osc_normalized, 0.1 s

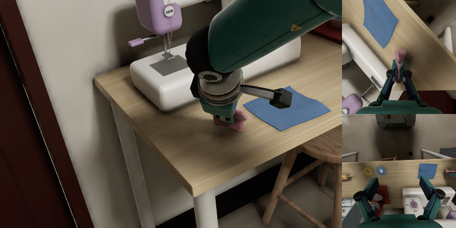R 550 24 989, 0 0 -100, 0 100 0, 96. L 656 351 798, 46 -37 -81, -45 69 -57, 4. Camera 134 689 1214, 77 -33 -54, -47 -87 -13

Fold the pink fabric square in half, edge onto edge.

[0.000, 0.000, 0.000, 0.000, 0.000, 0.000, -1.00, -0.015, -0.020, 0.001, -0.078, -0.047, -0.066, 1.00]
